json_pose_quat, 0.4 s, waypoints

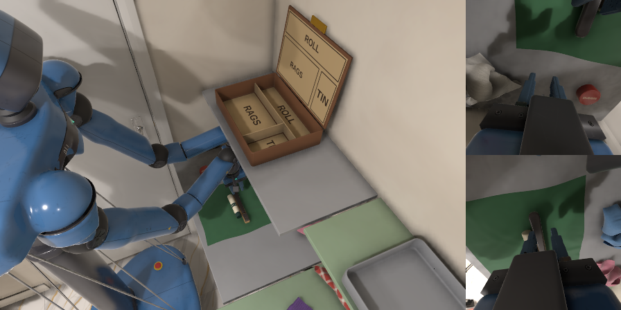R 549 92 50, 12 0 -99, 99 0 12, 31. L 589 224 50, -1 0 -100, -100 1 1, 32. Base. Camera 303 -669 1196, 20 63 -75, 93 -36 -5
{"right": {"position": [0.549, 0.092, 0.050], "rotation": [0.042, 0.706, 0.706, 0.041], "gripper": 0.031}, "left": {"position": [0.589, 0.224, 0.050], "rotation": [0.003, 0.705, -0.709, -0.003], "gripper": 0.032}, "base": [0.000, 0.000, 0.000]}

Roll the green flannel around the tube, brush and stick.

{"right": {"position": [0.618, -0.019, 0.042], "rotation": [0.014, 0.707, 0.707, 0.016], "gripper": 0.028}, "left": {"position": [0.621, 0.134, 0.041], "rotation": [0.003, 0.708, -0.706, -0.003], "gripper": 0.029}}
